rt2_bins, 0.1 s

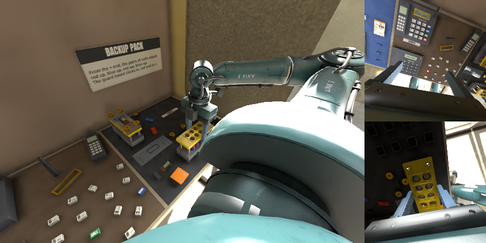R 268 -398 87, 1 0 -100, -99 10 -1, 59. L 467 105 283, 0 0 -100, 0 -100 0, 110. Base. Head -53 39. Camera 81 -68 439, 47 -62 -63, -80 -61 0

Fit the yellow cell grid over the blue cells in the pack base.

0 128 128 126 128 128 128 142 128 128 128 128 128 128 0 128 128 128 128 128
